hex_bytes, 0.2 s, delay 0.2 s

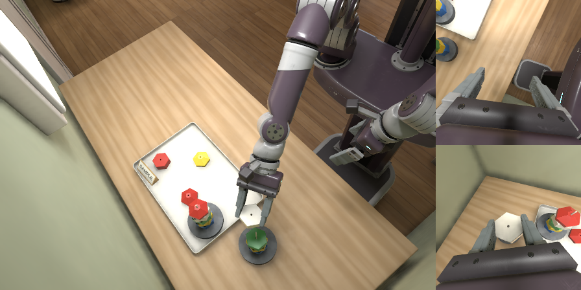R -24 733 220, -28 69 -67, -92 0 39, 51. L 226 708 383, -37 90 22, 62 6 78, 94. Base. Camera 923, -12 86 50, 99 14 0

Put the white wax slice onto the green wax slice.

7D57D188F8008008008448018057FE800800800000800800800
